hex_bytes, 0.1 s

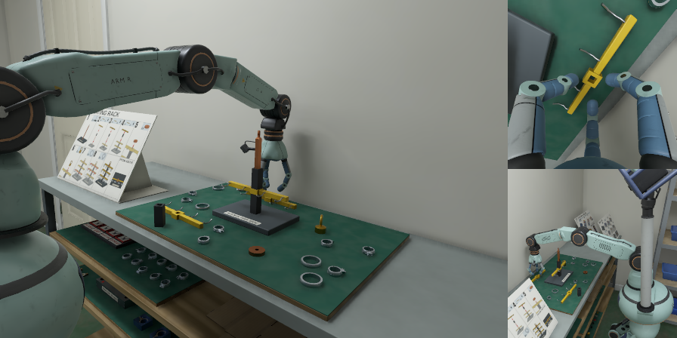R 64 295 1034, -1 100 0, 68 1 74, 44, tips 0 -30 146, 26 15 147, -26 15 147. Base. Camera 356, 1 23 97, 100 -4 0

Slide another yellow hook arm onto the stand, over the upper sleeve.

7FF80286D7DC7EE7FE9CE800800800800800800800800800800800800
